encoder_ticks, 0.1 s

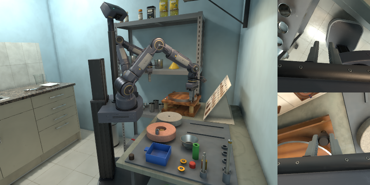R joints -32 51 -27 79 2 58 54, 542 -84 139, 0 0 -100, -66 -75 0, 25. L joints -6 -14 -22 129 -28 61 1, 253 335 211, 0 0 -100, 7 -100 0, 22. Torso joints 548. Base. Camera 180 -1244 503, -2 97 -25, 100 1 -5
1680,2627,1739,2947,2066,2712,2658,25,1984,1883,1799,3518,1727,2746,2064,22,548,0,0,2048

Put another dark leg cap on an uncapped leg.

1684,2634,1740,2952,2067,2699,2657,0,1984,1883,1799,3518,1727,2746,2064,22,548,0,0,2048
